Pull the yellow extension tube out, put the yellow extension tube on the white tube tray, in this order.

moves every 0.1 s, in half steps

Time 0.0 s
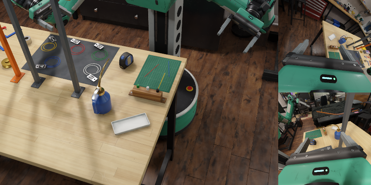C547 R406706543582527450449495414110e375759632 L577709504438544435421462549110e638752597

R499498502 L499498502
hold
L491502501502500501500
L480510496504502501500e499500487
L466518493507502503500e497502480
L453524488511502504500e496500473
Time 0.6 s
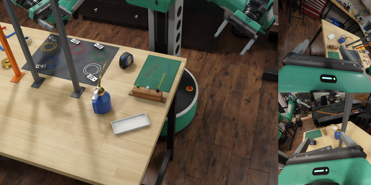C547 R406706543582527450449495414110e375759632 L573711503437545437422460549110e638752595

L440532488514504503500e496498466
L431540490516506504500e495498464
L421544493520506504500e495496457
R500498504 L417548498520504504500e492494454
L413552503521504502500e492492454
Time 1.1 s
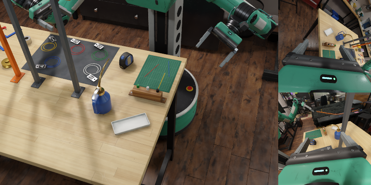C547 R406706543582527450449495414110e375759632 L553723499433553448426449544110e636751585

L411556508522504500500e492490450
R499498504 L415556514520504499500e493488452
L421558521520504497500e491488456
L426558525519502496500
L435556529517502496500
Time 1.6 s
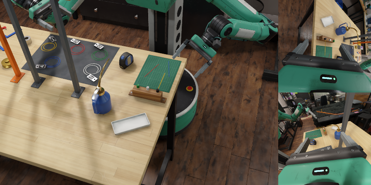C547 R406706543582527450449495414110e375759632 L533737502432562460426443537110e634748573

L445554530517502494500e496482462
L454550531515500495500e497480464
L463542529510500495500e498484473
L473536526510500495500e496488477
L481528521508500495500e496488481
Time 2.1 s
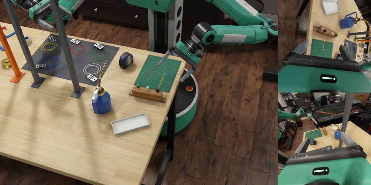C547 R406706543582527450449495414110e375759632 L519752510436570470424442528110e633744565

L487520516506500496500e497492486
L493510512e498496493
hold
hold
hold
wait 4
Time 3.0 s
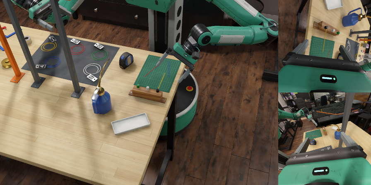C547 R406706543582527450449495414110e375759632 L517755512437572472422443527110e633743564

L491506495500500500460
L481514484500500500460
L473520477500500500460
L473522475500500500460
L476520480500500500460
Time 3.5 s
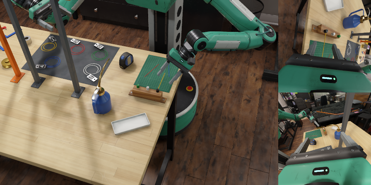C547 R406706543582527450449495414110e375759632 L512760507437573472422443527044e627748559

L481518488500500500472
L484516496
L489512500
L493506502
hold
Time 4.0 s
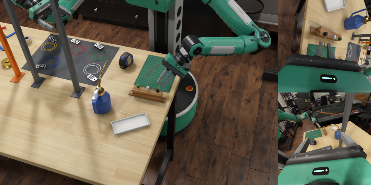C547 R406706543582527450449495414110e375759632 L509764505437573473422443527016e623752558

hold
L502498501500500500484
hold
hold
hold
L500498504
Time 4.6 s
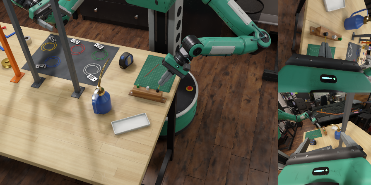C547 R406706543582527450449495414110e375759632 L508764505437573473422443526001e623752558

L503498510
L505496519
L509496527
L508492529
L505474519
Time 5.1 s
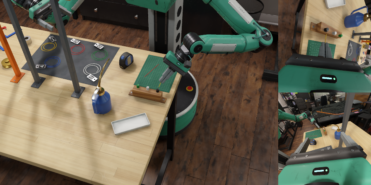C547 R406706544582527450450495414110e375759632 L510763509437573472422443526001e625751560

L503456508
L502452501
L498462499
L498478499
hold
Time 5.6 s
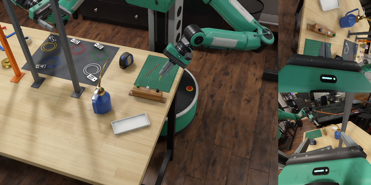C547 R406706543582527450449495414110e375759632 L510754510437573472422443527001e625748556

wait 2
L501498503
L500498500
L490498487496504499500
L478496474491512495500
L465494457487520490500
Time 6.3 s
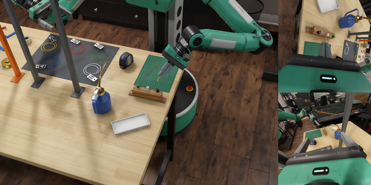C547 R406706543582527450449495414110e375759632 L509754508437573473423444529001e622748553

L456494442485526490500
L450494436483528489500
L449494433482530486500
L450496436482530486500
L450496436482530486500
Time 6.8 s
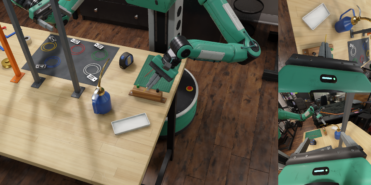C547 R406706543582527450449495414110e375759632 L496753491439576477428459556001e604749537

L450498436482530486500
L451498434481530488500
L453500434481530488500
L454506437482530486500
L457516440482530486500
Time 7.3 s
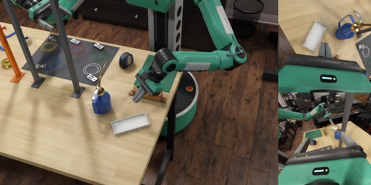C547 R406706543582527450449495414110e375759632 L481754471443580482446480582001e586746525

L461528446482528486500
L467540453483526489500
L473546459483526489500
L482540474488520493500
L489526483491512495500
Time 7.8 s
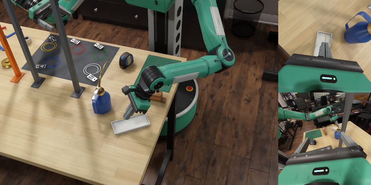C547 R406706543582527450449495414110e375759633 L472765458447583484467498594001e573743520

L496512494
L500502500
hold
hold
L503510503
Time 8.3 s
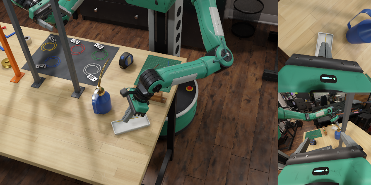C547 R406706543582527450449495414110e375759633 L471767457448584483469500595001e572744520

L507522505
L507526505
L505522504499498502500
L503518503
L501514503
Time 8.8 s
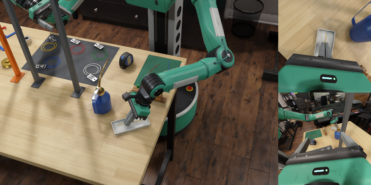C547 R406706543582527450449495414110e375759633 L472773458447583482468500595001e574746522

L501506503
hold
hold
L501498503500500500510
L501498503500500500508
hold
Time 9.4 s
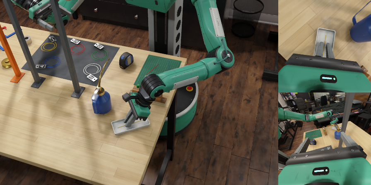C547 R406706543582527450449495414110e375759632 L472774458447583483468500595011e574747522

hold
L500494500
L500480500
L501464503500500500504
L503446508
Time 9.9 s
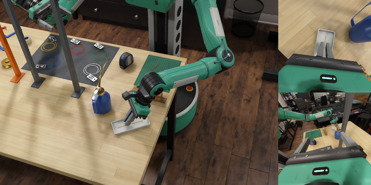C547 R406706543582527450449495414110e375759633 L472771458447583483468500595008e574745521

L507430516500500500528e500482489
L513422527e508480490
L519422535500500500529e516480493
L522426538
L520438538500500500509
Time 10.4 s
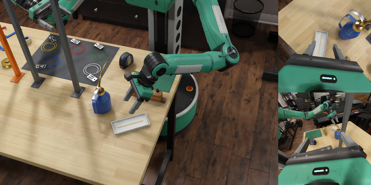C547 R406706543582527450450495414110e375759632 L476751465447583482468500595062e578740519

L515454527
L508470518
L505486508
hold
L501498503
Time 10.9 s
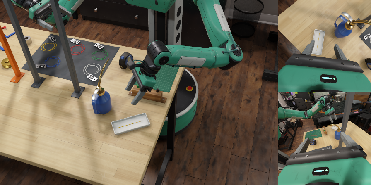C547 R406706543582527450449495414110e375759632 L478744469448583482468500595070e581737519

hold
hold
hold
hold
hold
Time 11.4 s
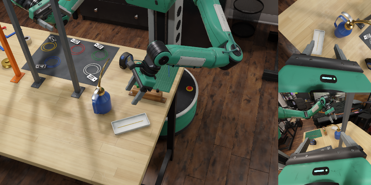C547 R406706543582527450449495414110e375759632 L478744469448583482468500595070e581737519

hold
hold
hold
hold
hold
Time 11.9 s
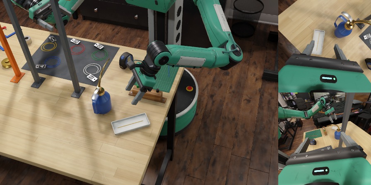C547 R406706543582527450449495414110e375759632 L478744469448583482468500595070e581737519

done
